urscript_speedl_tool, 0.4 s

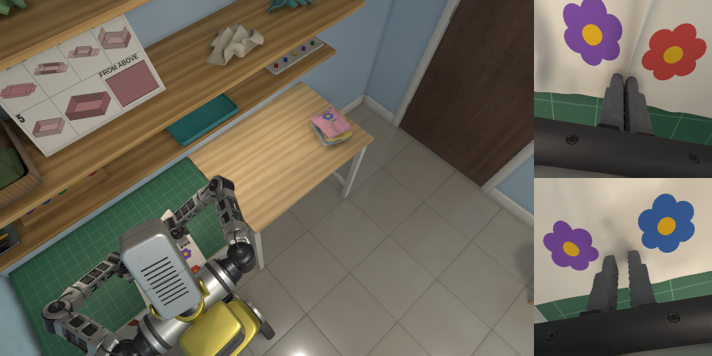R -433 1521 539, 0 100 1, -60 -1 80, 13. L -637 1529 392, 0 100 0, 59 0 -80, 2. Base. Camera 2303, -2 86 50, 100 3 0

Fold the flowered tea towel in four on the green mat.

speedl(in_tool([-0.006, 0.001, -0.009, 0.01, 0.00, 0.00]), a=5) # right
rq_move(122) # right
speedl(in_tool([0.000, 0.000, 0.000, 0.00, 0.00, 0.00]), a=5) # left
rq_move(253) # left
set_base([0.000, 0.000, 0.000])
